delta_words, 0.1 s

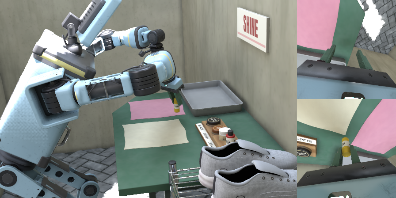R 77 610 1689, 26 94 23, -67 0 74, 23. L 7 592 2040, 0 100 0, -13 0 99, 66. Base. Camera 694, -3 33 94, 100 8 0

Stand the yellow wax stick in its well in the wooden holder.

R away 1 tipaway 0 close 8 L away 1 tipaway 0 B497490493
